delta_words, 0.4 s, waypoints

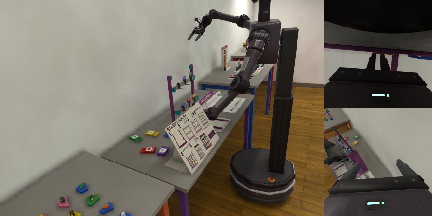R 249 219 2012, -69 66 -29, -42 -4 91, 110. L 68 783 1509, -73 40 55, -60 0 -80, 13. Base. Camera 800, -4 39 92, 99 11 0

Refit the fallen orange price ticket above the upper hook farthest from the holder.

R near 1 L right 5 up 8 near 12 ccw 11 tipright 1 open 46 B500500500
